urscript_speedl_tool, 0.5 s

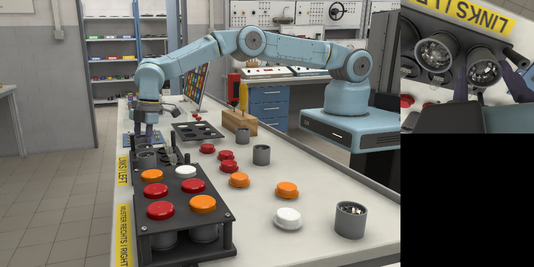R -168 271 868, -11 99 -10, -70 0 72, 48. Base. Camera 335, -1 28 96, 100 3 0

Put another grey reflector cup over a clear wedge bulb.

speedl(in_tool([-0.001, 0.000, 0.014, -0.04, -0.02, -0.01]), a=5)
rq_move(111)
set_base([0.000, 0.000, 0.000])
